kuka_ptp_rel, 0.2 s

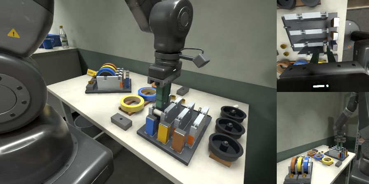R joints 19 26 115 1 39 76, 353 -170 119, 0 1 -100, -99 10 0, 25. Torso joints 463. Base. Camera 21 -290 331, 75 47 -46, 54 -84 1

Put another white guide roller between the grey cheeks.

PTP_REL {A1 1.53, A2 0.17, A3 -6.22, A4 -0.03, A5 6.06, A6 -6.63}
GRIP(37.5)
